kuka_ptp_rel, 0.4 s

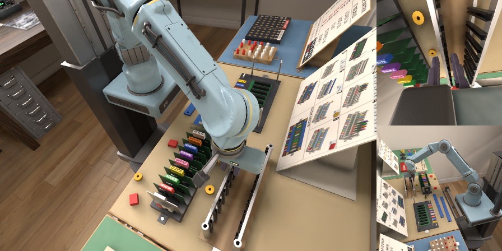R joints 45 42 22 87 -35 64 -125, 548 -301 101, 0 0 -100, 100 -1 0, 21. Torso joints 460. Base. Camera 629 -546 567, -37 53 -76, 88 46 -11

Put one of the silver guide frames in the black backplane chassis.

PTP_REL {A1 -0.32, A2 1.89, A3 -0.44, A4 0.44, A5 0.04, A6 -2.71, A7 1.44}
